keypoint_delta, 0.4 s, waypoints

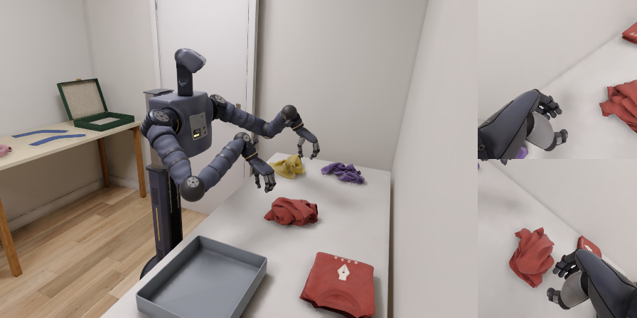R 120 590 1192, 0 100 0, 89 0 -46, 29, tips 15 25 124, 21 68 125, 4 69 125, -12 70 122, -27 72 109. L 333 511 1372, 0 100 1, -94 -1 35, 31, tips 15 -24 124, 21 -69 126, 4 -70 125, -12 -71 122, -28 -73 109. Base. Camera 742, 1 36 93, 100 -2 0

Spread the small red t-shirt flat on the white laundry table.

R512555504496501503504500498t500499500i500500500m500501500r500500500l500500500 L511582360494500491508499506t500501500i500500500m500501500l500500500 B500500500
